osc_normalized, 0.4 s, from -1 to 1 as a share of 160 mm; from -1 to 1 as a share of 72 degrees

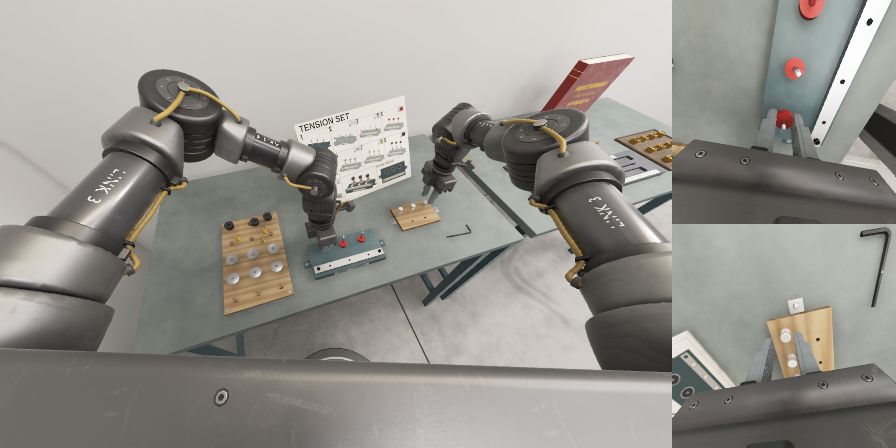R 677 -308 57, 0 0 -100, -94 -33 0, 29. L 472 49 51, 0 0 -100, -94 -33 0, 21. Base. Camera 123 2 643, 59 2 -81, 3 -100 0

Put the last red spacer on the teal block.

[0.000, 0.000, 0.000, 0.000, 0.000, 0.000, 0.47, -0.001, 0.000, -0.106, 0.000, 0.000, 0.000, 1.00, 0.000, 0.000, 0.000]
